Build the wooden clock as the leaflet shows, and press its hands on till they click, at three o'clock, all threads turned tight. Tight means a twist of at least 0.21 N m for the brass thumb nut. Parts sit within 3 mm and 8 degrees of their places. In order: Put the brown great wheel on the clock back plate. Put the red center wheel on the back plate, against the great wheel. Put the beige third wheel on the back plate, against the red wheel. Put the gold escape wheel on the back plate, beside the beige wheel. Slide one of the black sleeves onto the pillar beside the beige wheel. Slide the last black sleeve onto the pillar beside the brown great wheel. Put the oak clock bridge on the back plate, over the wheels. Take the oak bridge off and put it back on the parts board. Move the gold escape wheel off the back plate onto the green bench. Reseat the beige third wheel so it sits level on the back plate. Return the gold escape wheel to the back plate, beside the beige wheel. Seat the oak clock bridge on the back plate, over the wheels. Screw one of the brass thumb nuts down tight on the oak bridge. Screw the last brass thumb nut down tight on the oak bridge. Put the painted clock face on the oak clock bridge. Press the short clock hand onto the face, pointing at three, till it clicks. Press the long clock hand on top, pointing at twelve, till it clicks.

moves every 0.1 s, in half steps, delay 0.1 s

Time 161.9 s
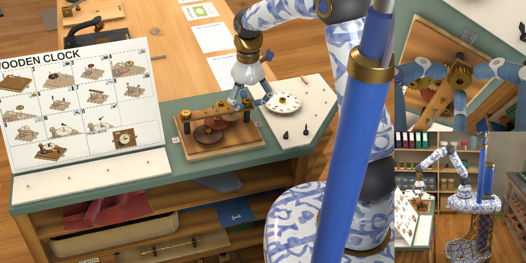C541 R523699508500600500523500403037t500473633i523513632m477513632e559595447

R500498502t500503500i498499501m502499500
Rt500506500i496498501m504498500
Rt500505500
Rt500504500i495498500m504498500
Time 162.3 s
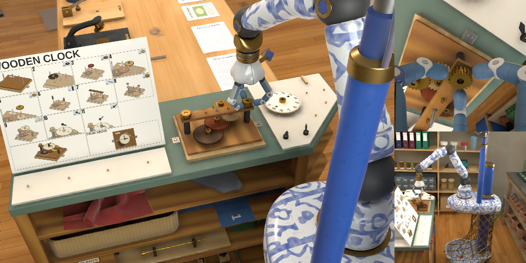C541 R523699508500600500523500403031t500477633i521512633m479512632e559595447

Rt500498500i495497500m504498500
R500498500500508500500i500500499m504498500
R500498500502550500500t500500499i498499499m501500500
R500500500502594500500t500504498i494497496m504498497
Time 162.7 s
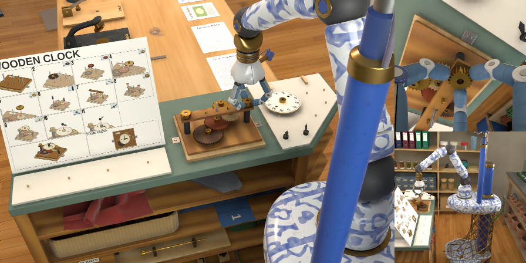C541 R523699508500600500515500401028t500477633i519511633m482511633e559595446

R500500500500612500500t500507496i490494494m508495494
R500500500500616500500t500508496i488494493m510493493
R498500500502618500500
R500498500502618500500
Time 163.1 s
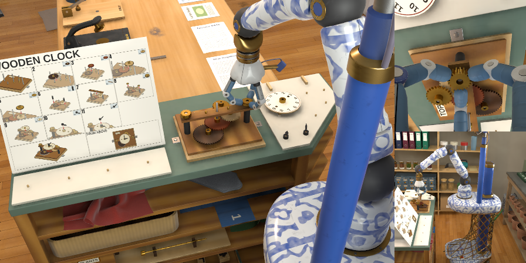C541 R523699508500600500436500423024t500479631i517509632m484510632e556595445

R500498500502618500500e477502489
R500500500500618500500
R500500500500618500500
R500498500502618500500
